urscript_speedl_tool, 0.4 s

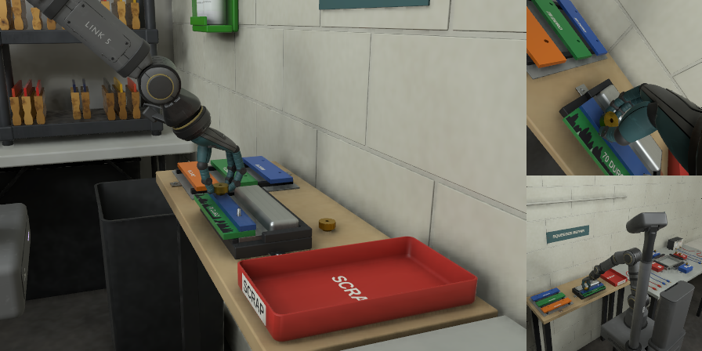R -76 279 910, -1 100 -1, 87 1 50, 20, tips 13 24 104, 20 56 105, 5 56 105. Base. Camera 342, 0 27 96, 100 0 0

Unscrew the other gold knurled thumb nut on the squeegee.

speedl(in_tool([-0.001, -0.001, -0.001, 0.00, 0.00, -1.39]), a=5)
rq_move(240)
set_thumb([0.000, 0.000, 0.000])
set_index([0.000, 0.000, 0.000])
set_middle([0.000, 0.000, 0.000])
set_base([0.000, 0.000, 0.000])
